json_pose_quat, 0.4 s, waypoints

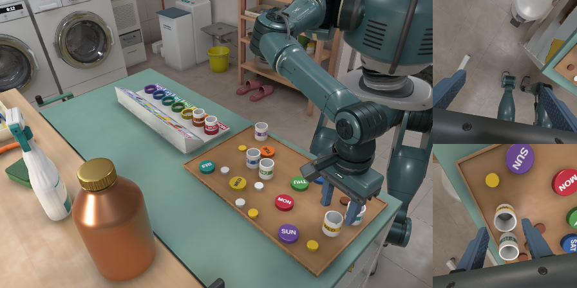R 555 -36 73, -1 1 -100, -50 -87 0, 50. L 446 242 235, 0 0 -100, 0 -100 0, 110. Base. Camera 1046 -31 596, -69 -38 -62, -45 89 -5
{"right": {"position": [0.555, -0.036, 0.073], "rotation": [0.002, -0.966, 0.257, 0.004], "gripper": 0.050}, "left": {"position": [0.446, 0.242, 0.235], "rotation": [0.000, 1.000, 0.001, 0.000], "gripper": 0.110}, "base": [0.000, 0.000, 0.000]}

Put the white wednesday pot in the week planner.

{"right": {"position": [0.558, -0.039, 0.041], "rotation": [0.001, -0.966, 0.257, 0.007]}}
